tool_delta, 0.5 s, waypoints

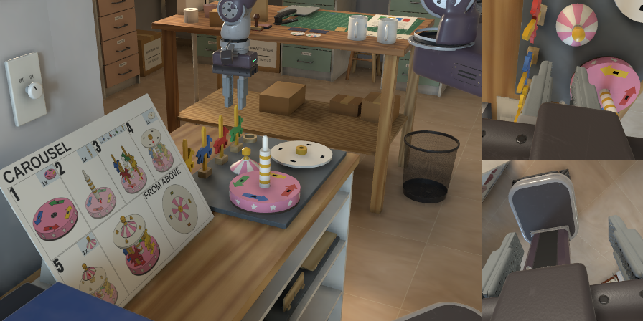R 601 434 1601, 0 100 0, 88 0 47, 94. L -16 475 1357, -1 100 -1, 93 0 -38, 24. Base. Camera 1422, 0 42 91, 100 1 0

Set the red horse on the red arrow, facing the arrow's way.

R500500500500500500500 L520451523501501509500 B500500500
